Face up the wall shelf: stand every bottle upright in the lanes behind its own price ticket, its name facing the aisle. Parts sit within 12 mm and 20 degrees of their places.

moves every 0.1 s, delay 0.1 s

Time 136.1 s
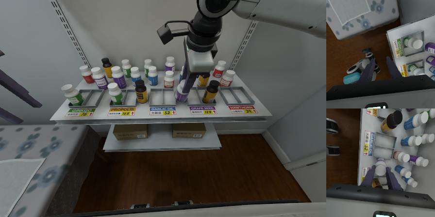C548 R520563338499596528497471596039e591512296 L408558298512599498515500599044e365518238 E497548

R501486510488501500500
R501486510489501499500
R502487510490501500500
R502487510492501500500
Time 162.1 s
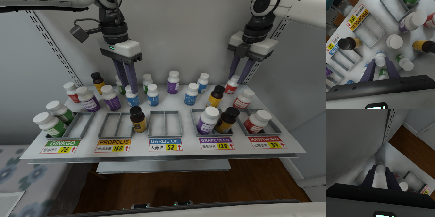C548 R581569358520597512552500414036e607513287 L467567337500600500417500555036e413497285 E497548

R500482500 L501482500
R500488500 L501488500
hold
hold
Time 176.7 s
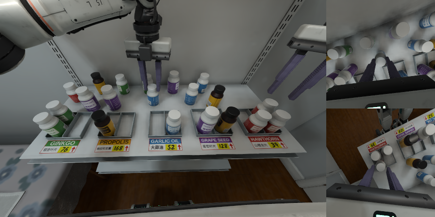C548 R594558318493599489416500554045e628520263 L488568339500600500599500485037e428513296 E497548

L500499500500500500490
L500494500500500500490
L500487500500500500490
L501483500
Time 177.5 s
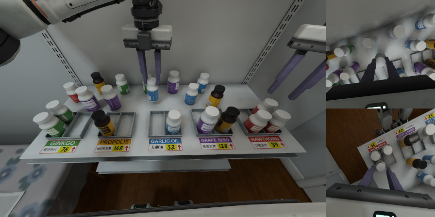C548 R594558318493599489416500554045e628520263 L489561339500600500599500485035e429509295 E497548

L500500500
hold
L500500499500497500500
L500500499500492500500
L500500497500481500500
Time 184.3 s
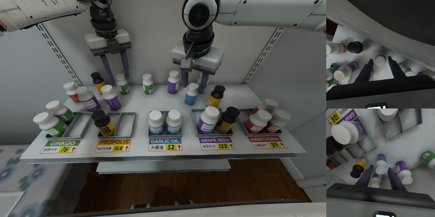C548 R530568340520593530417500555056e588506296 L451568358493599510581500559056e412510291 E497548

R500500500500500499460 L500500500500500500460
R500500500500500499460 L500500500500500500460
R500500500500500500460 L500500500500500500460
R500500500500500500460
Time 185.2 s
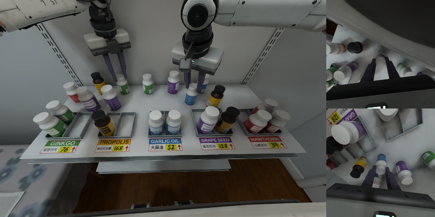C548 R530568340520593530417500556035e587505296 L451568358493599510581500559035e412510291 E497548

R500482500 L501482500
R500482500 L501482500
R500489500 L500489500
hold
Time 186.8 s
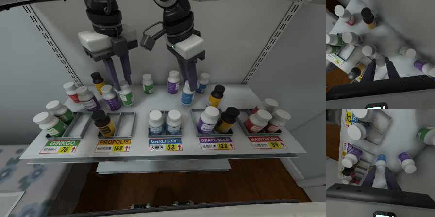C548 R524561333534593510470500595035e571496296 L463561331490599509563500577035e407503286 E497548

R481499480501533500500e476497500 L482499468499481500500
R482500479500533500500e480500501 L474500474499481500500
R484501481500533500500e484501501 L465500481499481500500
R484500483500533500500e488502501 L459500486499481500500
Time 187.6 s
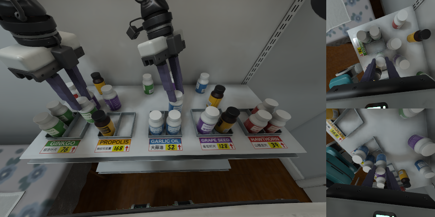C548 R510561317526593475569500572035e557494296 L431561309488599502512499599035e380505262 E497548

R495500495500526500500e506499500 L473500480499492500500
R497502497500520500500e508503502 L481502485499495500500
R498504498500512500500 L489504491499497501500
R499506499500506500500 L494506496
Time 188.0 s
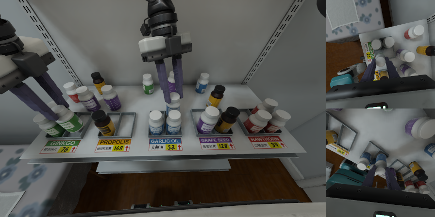C548 R508562316517593468588500547035e559495296 L422562302488599500503500600035e374509254 E497548

R500510499 L498510499
R500514500 L500514500
R500514500 L500513500
R500510500500500500510 L500510500501500500510
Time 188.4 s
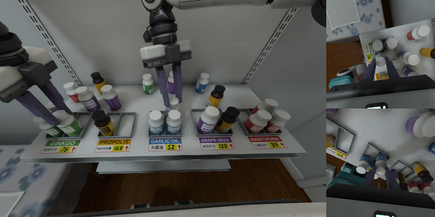C548 R508566316517593468589500545035e560497297 L422567301487599500503501600035e373511254 E497548

R500505500500500500509 L500505500501500499509
R500502500 L500502500
hold
hold
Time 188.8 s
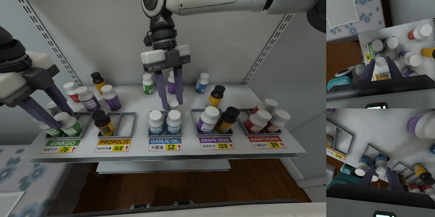C548 R508569316517593468589500545044e560498298 L422569301488599501503500600044e372512254 E497548

hold
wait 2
R500493500 L500493500
R500487500500500500512 L500487500500500500511
R501485500 L500485500
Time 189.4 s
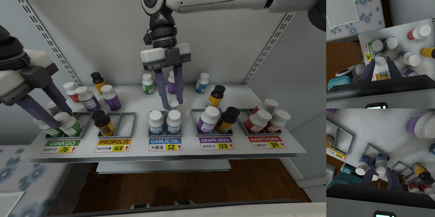C548 R508566316517593468589500545044e560497297 L422566301488599501503500600044e372511254 E497548

R501485501 L500485502500499500500
R505485506501500501500 L501485507500495499500
R510486512503499502500 L501486513500490496500
R518490521505498503500e513493495 L503490526500483493500e507493508
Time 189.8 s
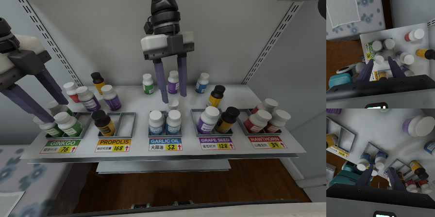C548 R509560317516594469589500546056e561496297 L422560303490599500498500600055e374509255 E497548

R525494530507497504500 L503494539501477491500e509494512
R534498540510496505500 L504498550503472489500e510498516
R539500546513495507500 L505500558505469488500e511500518
R541500548514495508500 L505500563507468488500e512500519
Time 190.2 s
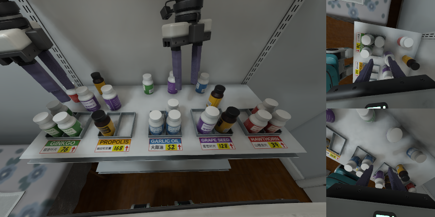C548 R522558332510598482586500550056e570494295 L423558322505600501461501592055e377507260 E497548

R541500547514495508500 L504500563509468489500
R537501544513495508500 L503501557510468491500
R531501538511496507500 L503501550510469492500
R524505529509497505500 L503501539510473494500
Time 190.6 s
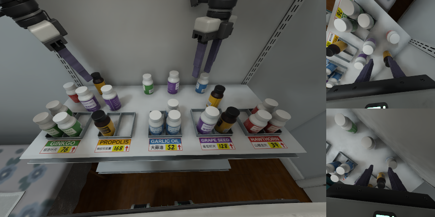C548 R539558352498600502582501557056e585497292 L425558347516597518423500564055e383508268 E497548

R517510520506498503500 L502502528509479496500
R510509512503498502500 L501502516506488497500
R505505506502499501500 L500501508503494498500
R501501502
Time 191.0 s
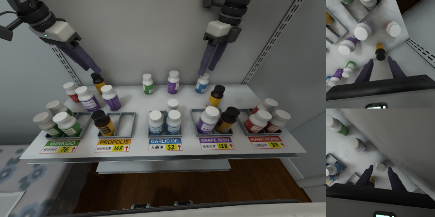C548 R546561360492599510580500560056e593502292 L426559358515594532409501541055e384509270 E497548

L500500501
hold
hold
R500509500e500499500 L500509500
R500517500 L500518500
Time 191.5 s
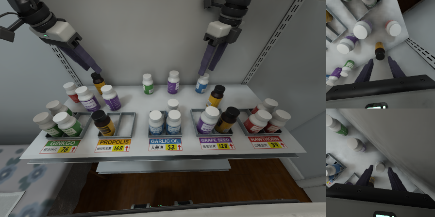C548 R546561360493599510580500559056e593502292 L426559358515593533408500540055e384509270 E497548

R499517500 L500520500
R500513500 L500515500
R500507499 L500507499
R500502500 L500502499
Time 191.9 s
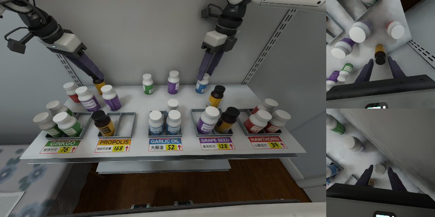C548 R545569360493599510580500559056e594504292 L426566358515593533408500540055e382512270 E497548

hold
R500500500500500500460 L500500500500500500460
R500500500500500500460 L500500500500500500460
R500500500500500500460 L500500500500500500460
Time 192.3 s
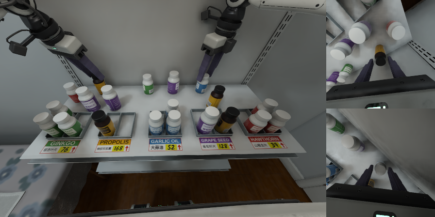C548 R545569360493599510580500559044e594504292 L426567358515593533408500540051e382512270 E497548

R500500500500500500460 L500500500500500500460
R500500500500500500490 L500500500500500500490
R500500500500500500490 L500500500500500500490
R500499500500500500490 L500499500500500500490
R500493500 L500493500500500500490
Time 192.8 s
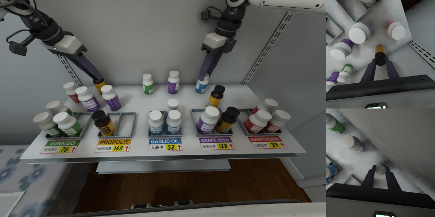C548 R545569360493599510580500559037e594504292 L426567358515593533408500540034e382512270 E497548

R500486500 L500487501
R500482500 L500483500e504490499
R500483500 L500482500
R500489500 L500488500
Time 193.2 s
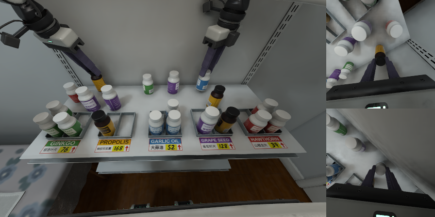C548 R545563360493599510580500559037e593502292 L426561358515593533408500540034e383509270 E497548

hold
hold
hold
R499500499500499500500 L502500499500502500500
R496500497500497500500 L506500498500507500500
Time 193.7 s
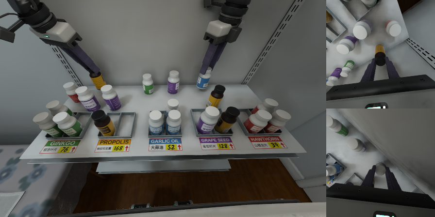C548 R545561360493599510580500559037e592501292 L426559358515593533408500540034e384508269 E497548

R490500494500491500500 L515500495500516500500
R483500490500485500500 L524499492500526500500
R474500485500478500500e494497501 L536499488500534500500
R466500480500472500500e491497503 L546500485500538500500
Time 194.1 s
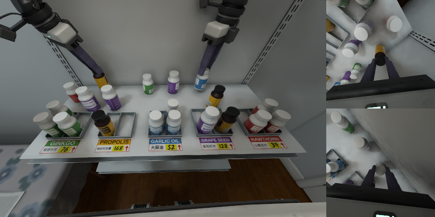C548 R540561357491599509569500572037e591501292 L434559356523593527425500566034e385510272 E497548

R459499476500470500500e488498505 L551500480500540500500
R454500473500469501500e484499507 L551500476500540500500
R452500473499468501500e480499508 L543500472500540500500
R452500473499468500500e476500509 L532500469500541499500
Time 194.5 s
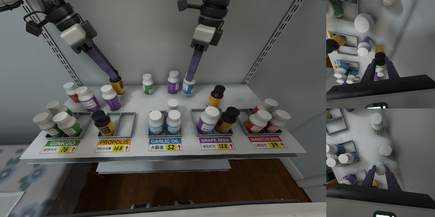C548 R521561346488599504529500596037e584500295 L456559346534594509476500597034e393511280 E497548

R453500472500469500500e474501509 L520500465500541499500
R455500471500469500500e475502507 L510500463500540500500
R463499470500469501500e479501505 L501499462500540500500
R471500469500469501500e484501504 L491500462499541500500
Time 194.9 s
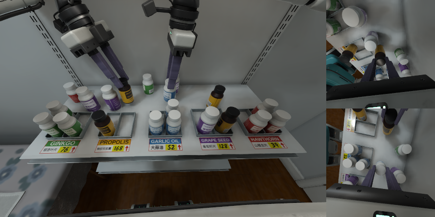C548 R501561333488599498480500598037e573500298 L463559331533594488537499593034e395513282 E497548

R481500469500469500500e490502503 L482500466499541500500
R489500470500471500500e495502502 L476500471500540500500
R495501475499476501500e499502501 L477500478500536500500e499498498
R498502481499482500500 L482502484500530500500e502489498
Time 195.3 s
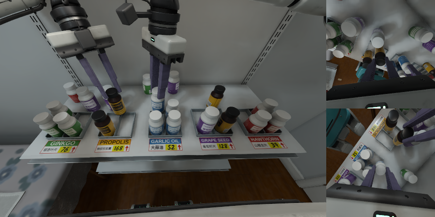C548 R494561320490599493439500580037e570501299 L455559317520593471583499555034e394514282 E497548

R500503488500489500500 L489504491499520500500e502488497
R500506494500495500500 L494506496500510500500e501493498
R500511498499498500500 L498510499500504500500
R500514500 L500513500
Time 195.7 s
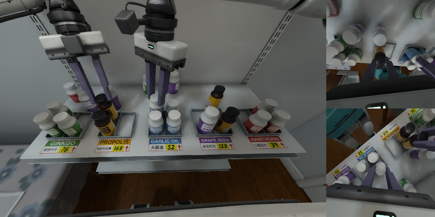C548 R493563316491599491428500570037e571502299 L451561313512593466595499532034e394511281 E497548

R500513500 L500514500
R500510500501500500510 L500511500500500501510
R500505500501500500507 L500506500501500500508
hold
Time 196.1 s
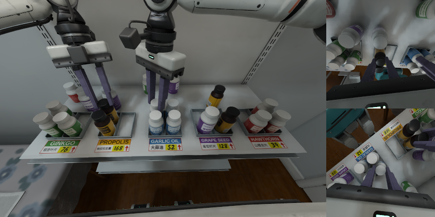C548 R493568315492599491428500569037e571504300 L451566313511593466595500531034e393513281 E497548

L500500501500499500500
hold
L500500500500500500500
R500500500
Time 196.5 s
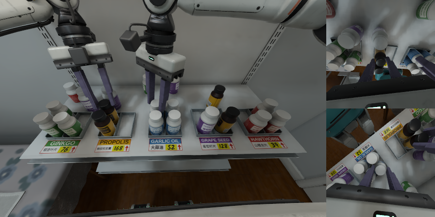C548 R493569315491599491428500569044e571504300 L451566313511593466595500532042e393513281 E497548

hold
hold
R500494500 L501494500
R500487500500500500511 L500487500
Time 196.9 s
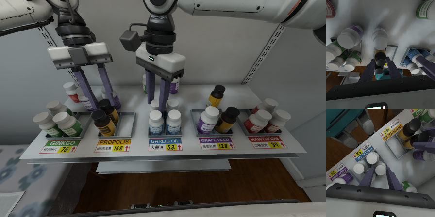C548 R493568316491599491428500569044e571504300 L451565313511593466595500531042e393513281 E497548

R501485500 L500484500
R502485499 L499486500
R507485498500501499500 L498488500501500500500
R515486498501501498500 L495489500502500501500
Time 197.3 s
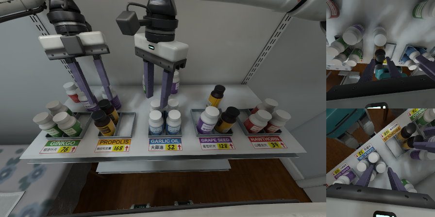C548 R495561315492599492428500570055e572502299 L451559313512594467595499532042e394510280 E497548

R528490495503502497500e521489490 L490494499504500502500
R540495493505503496500e532489486 L485499500506500502500
R552498491506504494500e539492483 L478500500508500502500
R560500490507505492500e542495479 L473500500510500503500
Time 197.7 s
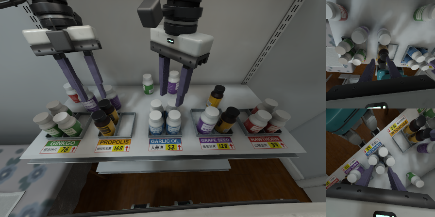C548 R511558312498600499431499573055e585498293 L444558313509597475595499532042e389509276 E497548

R563500489507505491500e542497476 L471500500511500504500
R564500489507506490500e540499475 L471500500511500504500
R559500490507505490500e535501475 L474501500510500504500
R552500492506504491500e530504477 L478502500509500504500
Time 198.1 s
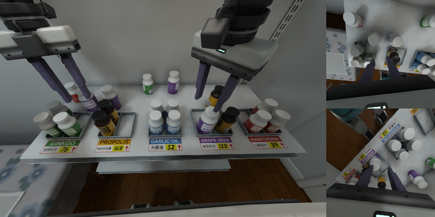C548 R538558308511599510437499578055e603497282 L431558313503600492595499532042e380510266 E497548

R541501493504504493500e523505482 L483503500507500503500
R530502495502503495500 L488502501505500502500
R518502497 L493501501
R509501499500501498500 L497500500501500500500
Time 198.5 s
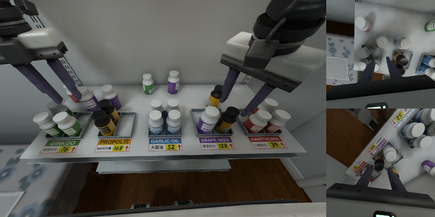C548 R552559306518597514441499580055e612500275 L426559313500600500595500532042e376512261 E497548

L499500500
R501500500500500499500
hold
hold
R499509500
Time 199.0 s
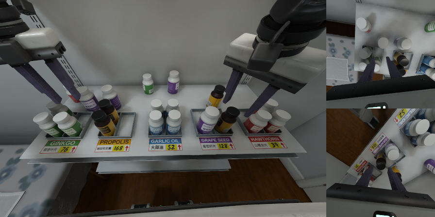C548 R553559305520597514441500581055e612500275 L426559313500600500595499532042e376512261 E497548

R499518500
R500518500
R500514500
R500507500
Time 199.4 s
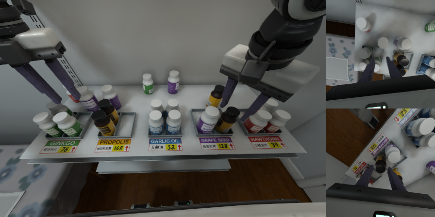C548 R553565305520597514441500581055e612503277 L426559313500600500595500532042e376512261 E497548

hold
R500500500
R500500500500500500460
R500500500500500500460
R500500500500500500460
hold
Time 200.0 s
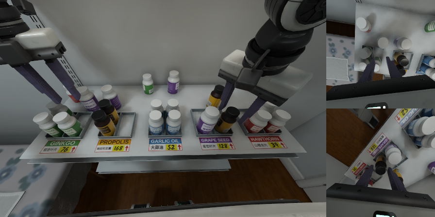C548 R553566306520597514441500581055e612503277 L426559313500600500595500532042e376512261 E497548

R500500500500500500460
R500500500500500500490
R500497500500500500490
R500490500500500500490
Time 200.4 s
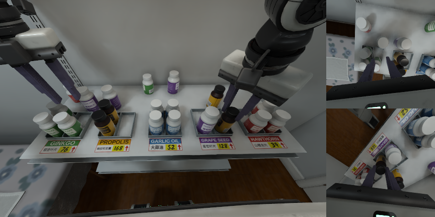C548 R553566305520597514441500581034e612503277 L426559313500600500595500532042e376512261 E497548

R500484500500500500490
R500482500e499491495
R500486500
R500493500
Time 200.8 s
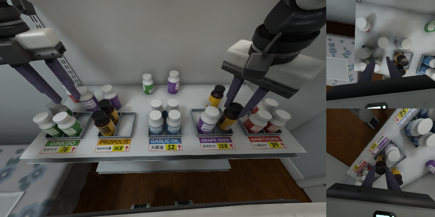C548 R553561305519597514441500581035e612501276 L426559313500600500595500532042e376512261 E497548

hold
hold
hold
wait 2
R499500502500499500500
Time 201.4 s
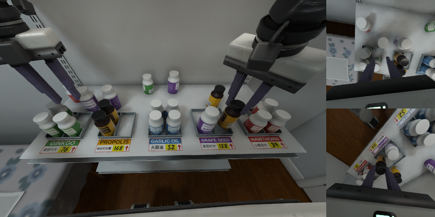C548 R553559306520597514441500581035e612500275 L426559313500600500595500532042e376512261 E497548

R498500505501498500500
R496500512501494500500
R493500520500490500500
R485500526500485500500
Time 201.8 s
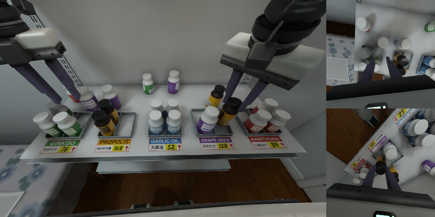C548 R551559311518597516434500575035e610501278 L426559313500600500595500532042e376512261 E497548

R476500530500481500500
R465500530500477500500e476496519
R456499529501475501500e471496521
R450499525501474501500e467498522
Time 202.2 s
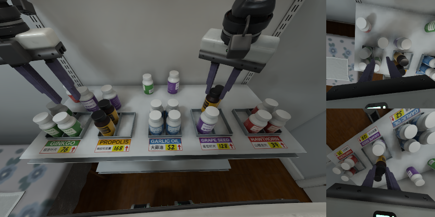C548 R537559324512597520413501549034e600500286 L426559313500600500595500532042e376512261 E497548

R446500522501473501500e464499521
R444500518501473501500e462500519
R443500514501473501500e461502517
R442499509501474501500e460503515
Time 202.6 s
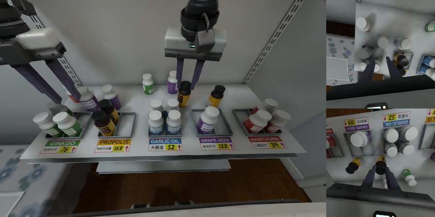C548 R513559332503597524401500511035e583500295 L426559313500600500595500532042e376512261 E497548

R442499503501474501500e461503513
R445500496500473501500e464503510
R450500490500473501500e469503506
R456500481501474501500
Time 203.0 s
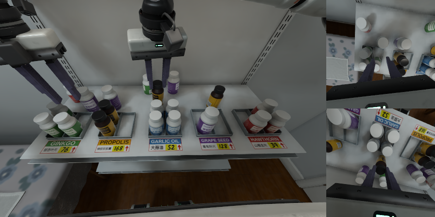C548 R489559331493597523404500471034e567501299 L426559313500600500595500532042e376512261 E497548

R460499473501474501500
R464499465500474500500
R468500460499474500500
R473500461500476500500e486500500
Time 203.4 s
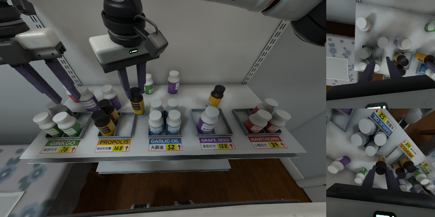C548 R473559316485597519423500436034e558503300 L426559313500600500595500532042e376512261 E497548

R479500465500479500500e488499499
R484500473499483500500e491501500
R489502481499488500500e493502500
R493504489500493501500
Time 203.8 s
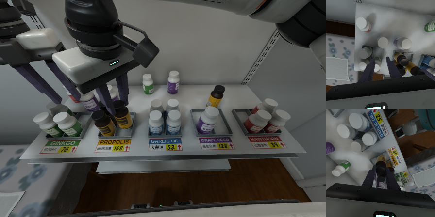C548 R465559304481597514443500418034e553503300 L426559313500600500595500532042e376512261 E497548

R497506494
R499510498499499500500
R500514500
R500513500
